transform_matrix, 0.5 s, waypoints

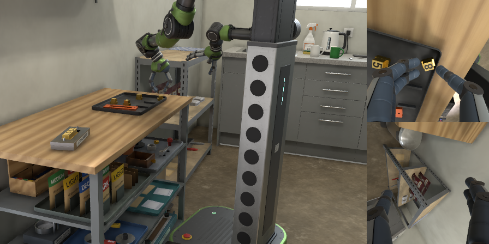R 370 -296 167, 75 -19 -64, 61 58 54, 126, tips 0 -75 146, 12 74 147, -12 74 147. L 457 -64 61, -2 -1 -100, -90 -43 3, 29, tips 0 24 145, 12 -23 147, -12 -22 146. Base. Camera -626 1486 450, 50 -82 -28, -85 -53 4
right matrix: -0.268 0.606 0.748 0.370 0.789 0.584 -0.190 -0.296 -0.553 0.539 -0.635 0.167; gripper: 0.126; thumb: 0.000 -0.075 0.146; index: 0.012 0.074 0.147; middle: -0.012 0.074 0.147
left matrix: 0.434 -0.901 -0.024 0.457 -0.901 -0.434 -0.015 -0.064 0.003 0.028 -1.000 0.061; gripper: 0.029; thumb: 0.000 0.024 0.145; index: 0.012 -0.023 0.147; middle: -0.012 -0.022 0.146
base: 0.000 0.000 0.000

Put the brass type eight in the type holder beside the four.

right matrix: -0.269 0.606 0.748 0.370 0.789 0.585 -0.191 -0.296 -0.553 0.539 -0.635 0.167
left matrix: 0.434 -0.900 -0.026 0.459 -0.901 -0.434 -0.013 -0.062 0.001 0.029 -1.000 0.034; thumb: 0.000 0.023 0.146; middle: -0.012 -0.023 0.146
